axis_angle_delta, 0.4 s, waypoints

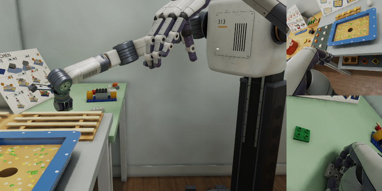R 633 -472 758, 0 -1 -100, -32 -95 0, 16, tips 16 24 107, 18 66 108, 6 43 74, -10 40 66, -21 39 59. L 592 199 1085, 0 0 -100, -100 0 0, 96, tips 15 12 123, 21 -106 124, 4 -106 125, -13 -107 122, -28 -104 102. Base. Camera 941 592 1150, -55 -79 -26, -82 58 -1

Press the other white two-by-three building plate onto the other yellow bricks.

right rotation: 0.03 -0.07 -1.00 0.5; gripper: 0.1; thumb: 0.1 0.3 -0.1; index: 0.1 -0.4 -0.2; middle: 0.0 0.0 -0.3; ring: 0.0 0.0 -0.3; little: 0.0 0.0 -0.2
left position: 0.0 0.0 0.1
